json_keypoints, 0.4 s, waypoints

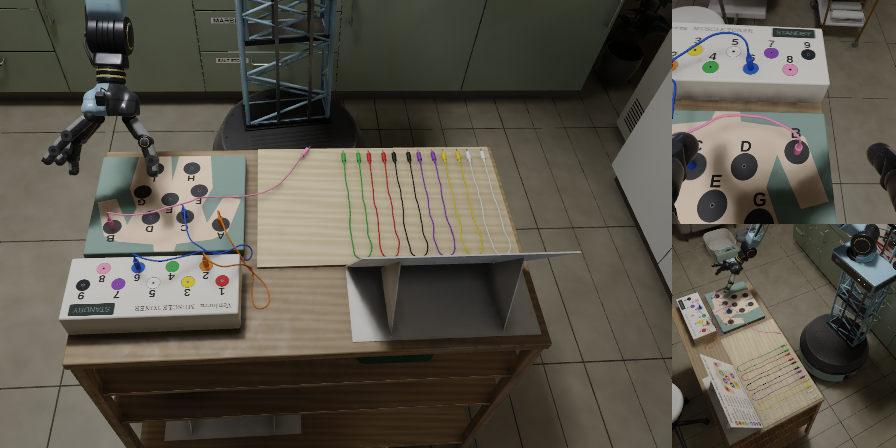R 738 -496 975, 71 -12 -69, -16 -99 1, 143, tips 0 -85 177, 30 124 157, 0 82 179, -30 122 159. Base. Camera 1691 -246 1970, -58 16 -80, 19 98 6
{"arm": {"points": [651.9, -481.6, 1057.7, 750.3, -416.0, 973.8, 724.7, -576.9, 976.2], "thumb": [0.0, -84.6, 176.7], "index": [30.3, 124.3, 156.8], "middle": [0.0, 81.7, 178.6], "ring": [-30.3, 122.0, 159.4]}, "base": [0.0, 0.0, 0.000]}

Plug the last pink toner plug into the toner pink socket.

{"arm": {"points": [649.5, -423.0, 1071.0, 738.4, -376.5, 976.4, 704.5, -507.9, 977.3], "thumb": [0.0, -72.6, 176.2], "index": [30.3, 124.3, 157.2], "middle": [0.0, 64.0, 178.0], "ring": [-30.3, 125.3, 156.3]}, "base": [-0.1, 0.0, 0.000]}
